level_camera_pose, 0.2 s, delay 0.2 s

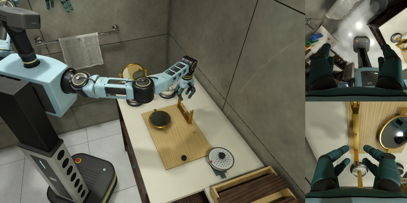R 175 842 904, 0 100 0, -94 0 -34, 32, tips 18 -24 131, 19 24 131, -19 24 131, -19 -24 131. L -543 471 1264, 0 100 0, 94 0 -33, 112, tips 19 66 131, 19 -66 131, -19 -66 131, -19 66 131. Base. Camera 986, -1 70 71, 100 1 0
R544710476500600500406500466032t500500500i500500500m500500500r500500500 L364618566500600500594500467112t500500500i500500500m500500500r500500500 B500500500

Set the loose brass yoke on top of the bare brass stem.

R544730476500600500406500466031
